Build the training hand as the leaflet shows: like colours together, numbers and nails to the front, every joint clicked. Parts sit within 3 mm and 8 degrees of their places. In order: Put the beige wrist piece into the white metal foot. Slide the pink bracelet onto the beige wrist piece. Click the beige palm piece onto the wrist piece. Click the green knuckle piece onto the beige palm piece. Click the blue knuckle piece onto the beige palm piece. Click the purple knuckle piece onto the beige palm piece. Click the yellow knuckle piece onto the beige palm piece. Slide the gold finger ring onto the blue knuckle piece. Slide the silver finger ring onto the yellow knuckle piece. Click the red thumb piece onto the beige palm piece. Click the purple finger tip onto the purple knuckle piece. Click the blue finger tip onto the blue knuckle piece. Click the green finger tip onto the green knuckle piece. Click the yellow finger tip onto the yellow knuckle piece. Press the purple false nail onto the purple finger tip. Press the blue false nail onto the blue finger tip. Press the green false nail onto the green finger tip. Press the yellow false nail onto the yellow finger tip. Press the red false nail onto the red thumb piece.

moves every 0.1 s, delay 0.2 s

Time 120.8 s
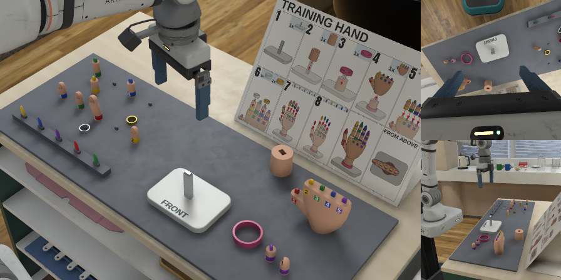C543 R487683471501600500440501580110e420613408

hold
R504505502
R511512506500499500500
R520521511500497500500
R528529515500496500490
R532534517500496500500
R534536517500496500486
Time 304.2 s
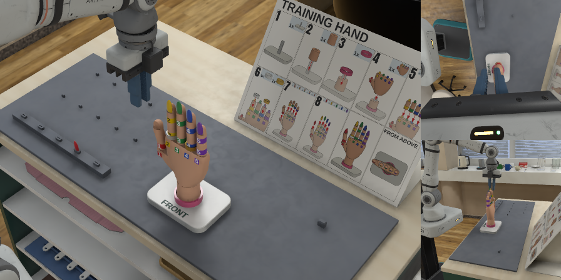C543 R466699489498600496564504577013e420614416

R464535520501500500500
R464535520
R464535519502501500500
R465536519
R466534519501500499500
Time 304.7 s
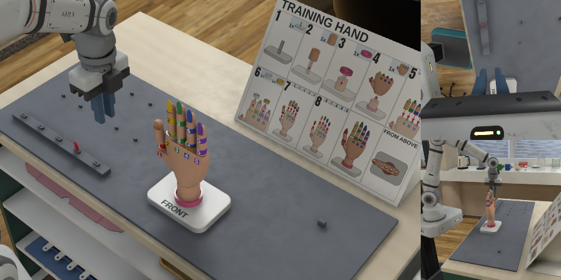C543 R444720501499600498565502576016e418617426

R468532518501500499500
R474525514
R482517509
R491508505
hold
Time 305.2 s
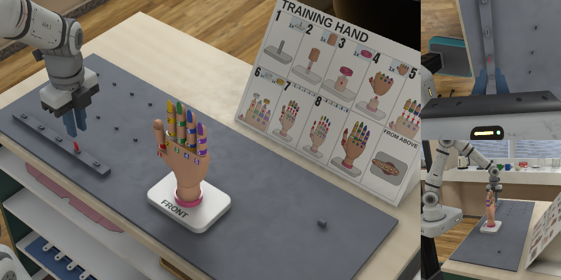C543 R430735508501600499565500576016e416620436

R500500500501500500500
hold
hold
R500506500
R500513500
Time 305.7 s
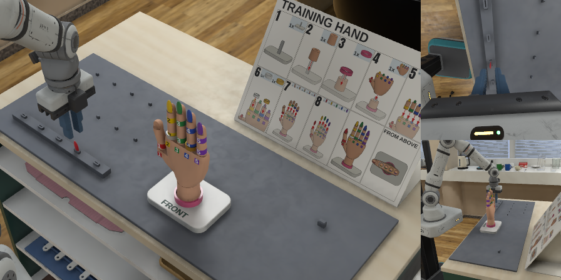C543 R429736509501600500565499576016e415621437

R500516500
R500516499
R500514499
R500510500
R500505500
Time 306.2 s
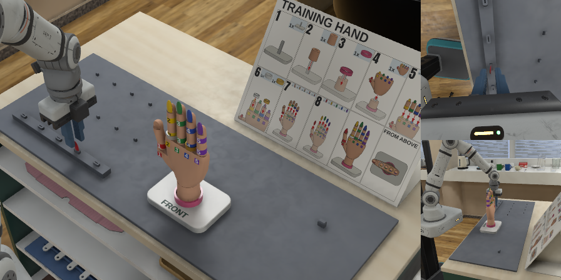C543 R429743509500600500565500576016e416622441

hold
R500500500
R500500500500500500484
R500500500
hold
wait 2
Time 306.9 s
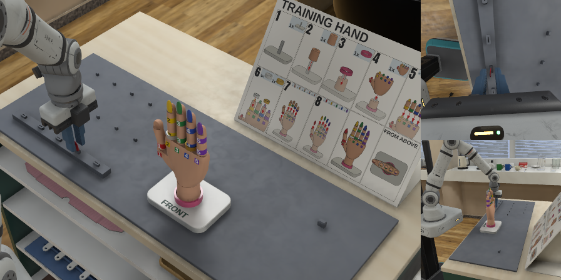C543 R429745509500600500565499576015e416623443

hold
hold
hold
R500491500
R501480500
R502469499
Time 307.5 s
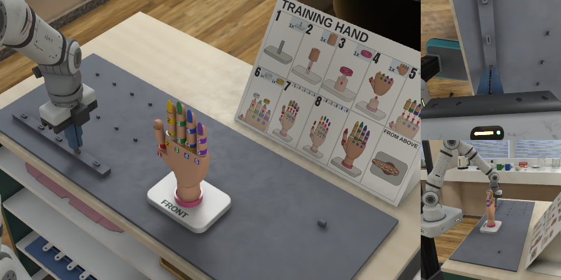C543 R429745509500600500565500576002e416623443

R504462498
R511456495
R519455490499500501500
R528459486
R535465483
